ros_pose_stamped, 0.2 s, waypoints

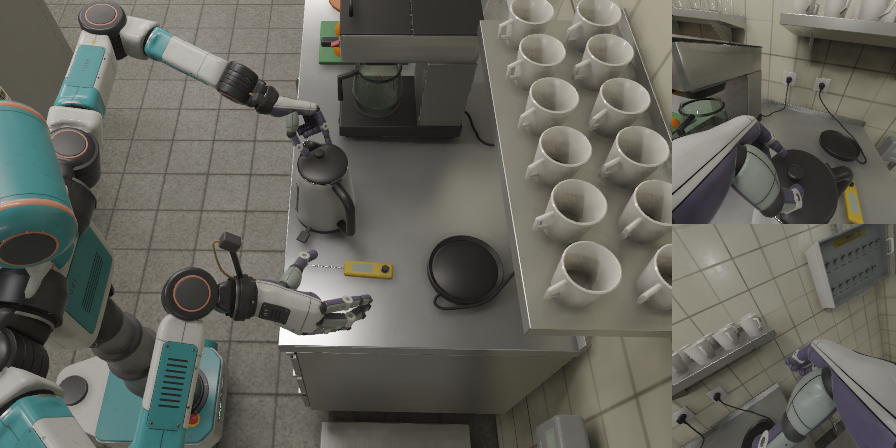R 545 -74 463, 60 65 -45, 74 -67 1, 93, tips 15 -10 122, 21 103 119, 4 105 123, -13 105 119, -28 101 98. L 486 364 235, 38 -59 -71, -84 -55 0, 23, tips 15 -17 122, 15 -76 123, 7 -36 87, -9 -31 78, -18 -32 70. Camera 563 -416 1215, -3 50 -86, 100 2 -2
right_pose: {position: {x: 0.5454, y: -0.0739, z: 0.4626}, orientation: {x: -0.779, y: -0.347, z: -0.480, w: 0.206}}
right_gripper: {position: 0.0931}
right_thumb: {thumb_x: 0.0148, thumb_y: -0.0097, thumb_z: 0.1220}
right_index: {index_x: 0.0213, index_y: 0.1034, index_z: 0.1191}
right_middle: {middle_x: 0.0039, middle_y: 0.1051, middle_z: 0.1229}
right_ring: {ring_x: -0.0126, ring_y: 0.1054, ring_z: 0.1195}
right_little: {little_x: -0.0284, little_y: 0.1015, little_z: 0.0984}
left_pose: {position: {x: 0.4857, y: 0.3641, z: 0.2350}, orientation: {x: 0.813, y: -0.440, z: 0.335, w: 0.182}}
left_gripper: {position: 0.0232}
left_thumb: {thumb_x: 0.0149, thumb_y: -0.0175, thumb_z: 0.1218}
left_index: {index_x: 0.0154, index_y: -0.0756, index_z: 0.1229}
left_middle: {middle_x: 0.0066, middle_y: -0.0359, middle_z: 0.0867}
left_ring: {ring_x: -0.0089, ring_y: -0.0313, ring_z: 0.0783}
left_little: {little_x: -0.0183, little_y: -0.0322, little_z: 0.0699}

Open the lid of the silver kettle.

right_pose: {position: {x: 0.5451, y: -0.0741, z: 0.4628}, orientation: {x: -0.779, y: -0.347, z: -0.480, w: 0.206}}
left_pose: {position: {x: 0.4905, y: 0.3568, z: 0.2256}, orientation: {x: 0.813, y: -0.440, z: 0.335, w: 0.182}}
left_gripper: {position: 0.0242}
left_thumb: {thumb_x: 0.0149, thumb_y: -0.0160, thumb_z: 0.1217}
left_index: {index_x: 0.0154, index_y: -0.0748, index_z: 0.1230}
left_middle: {middle_x: 0.0066, middle_y: -0.0369, middle_z: 0.0867}
left_ring: {ring_x: -0.0091, ring_y: -0.0315, ring_z: 0.0772}
left_little: {little_x: -0.0183, little_y: -0.0322, little_z: 0.0710}
